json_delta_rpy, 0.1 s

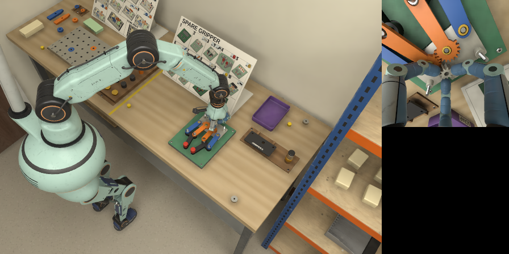R 435 -388 33, -1 0 -100, 94 34 -1, 20, tips 0 -18 131, 16 9 133, -14 9 132. Base. Camera -306 -857 1322, 43 35 -83, 64 -77 0

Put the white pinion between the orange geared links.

{"arm": {"position": {"x": 0.0, "y": -0.2, "z": 3.1}, "grip": 0.04}}
